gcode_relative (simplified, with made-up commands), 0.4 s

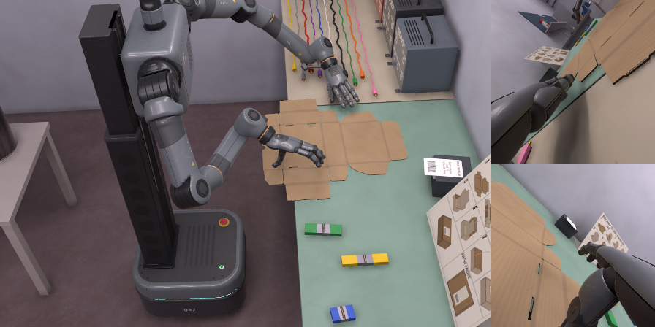R 464 -157 851, 29 -26 -92, 90 -26 36, 96, tips 17 -37 106, 32 130 106, 6 131 107, -20 130 104. L 644 251 784, 30 -25 -92, -22 92 -32, 28, tips 59 -103 74, 33 -143 96, 6 -153 101, -22 -144 97. Base. Camera 404 -1509 2181, -6 72 -69, 100 1 -7

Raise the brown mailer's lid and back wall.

T1 G91 G1 X-3.1 Y88.4 Z-10.3 A6.6 B6.8 C10.8 S96.0
T2 G91 G1 X0.0 Y0.0 Z0.0 A0.0 B0.0 C0.0 S28.1
